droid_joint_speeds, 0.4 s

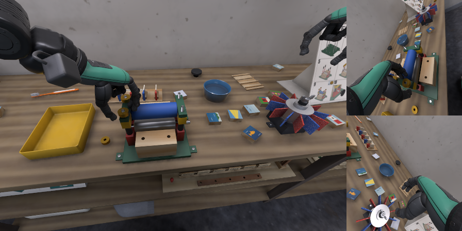R joints 115 83 -77 88 103 -83 -18, 498 -454 243, 0 0 -100, 91 42 0, 57, tips 15 11 125, 24 82 126, 6 83 126, -10 40 66, -21 40 59. L joints 136 57 -112 127 98 -51 20, 431 77 149, 0 1 -100, -64 76 1, 38, tips 15 -20 124, 24 -73 126, 6 -73 125, -10 -40 66, -22 -39 60. Torso joints 204. Base. Head -7 36. Camera 162 -11 394, 69 -10 -71, -12 -99 2

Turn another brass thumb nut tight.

[0.00, 0.00, 0.00, 0.00, 0.00, 0.00, 0.00, 0.41, 0.000, 0.000, 0.000, 0.000, 0.000, 0.000, 0.000, 0.000, 0.000, 0.000, 0.000, 0.000, 0.000, 0.000, 0.000, 0.02, 0.02, 0.02, 0.02, 0.02, -0.03, 0.00, 0.80, 0.001, -0.023, -0.001, 0.000, 0.020, 0.000, 0.000, 0.019, 0.003, 0.000, 0.000, 0.000, 0.000, 0.000, 0.000, 0.000, 0.000, 0.000, 0.000, 0.00, 0.00]
